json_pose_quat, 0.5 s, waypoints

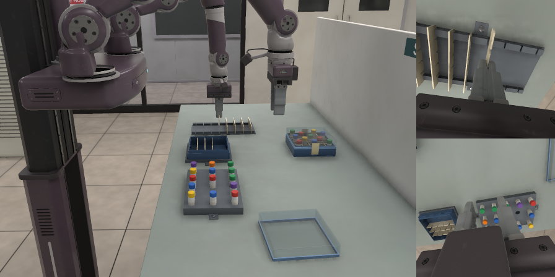R 525 -88 228, 0 0 -100, 0 -100 0, 36. L 381 359 77, 0 0 -100, -100 0 0, 1. Base. Camera 330 -1056 510, 0 94 -35, 100 -1 -1
{"right": {"position": [0.525, -0.088, 0.228], "rotation": [0.001, 1.000, 0.000, 0.000], "gripper": 0.036}, "left": {"position": [0.381, 0.359, 0.077], "rotation": [0.000, 0.706, -0.708, -0.001], "gripper": 0.001}, "base": [0.000, 0.000, 0.000]}

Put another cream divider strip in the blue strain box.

{"right": {"position": [0.525, -0.089, 0.228], "rotation": [0.000, 1.000, 0.000, 0.000]}, "left": {"position": [0.376, 0.155, 0.082], "rotation": [0.002, 0.706, -0.708, -0.001], "gripper": 0.000}}
